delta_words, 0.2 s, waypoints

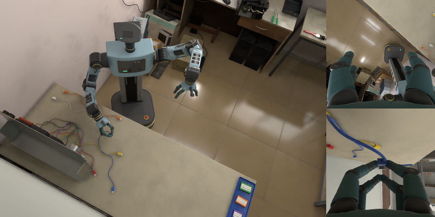R -234 1608 606, 55 55 -63, 75 0 66, 10, tips 19 -11 129, 19 16 130, -19 5 130, -19 -4 130. L 250 1269 769, 0 100 0, -98 0 -18, 112, tips 19 66 131, 19 -66 131, -19 -66 131, -19 66 131. Base. Camera 1730, 8 89 46, 100 -8 0

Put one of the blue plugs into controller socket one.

R down 1 near 1 tipaway 0 close 10t500533477i501451454m500456452r500544451 L left 1 near 1 B502496462
